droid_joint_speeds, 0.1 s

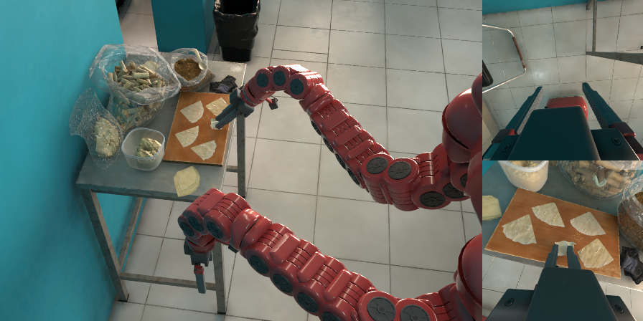R joints 1 22 28 9 51 -27 -55, 717 -508 743, 63 2 -77, 16 -98 10, 17. L joints 17 32 -23 1 3 -32 30, 669 -11 721, 0 0 -100, 0 -100 0, 80. Torso joints 470. Camera 464 695 1989, 10 -64 -76, -99 -15 -1

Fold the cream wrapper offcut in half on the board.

[0.11, 0.08, -0.09, -0.08, -0.10, 0.00, -0.09, 0.74, -0.01, 0.00, 0.00, 0.00, 0.00, 0.00, 0.00, 0.00, 0.000]
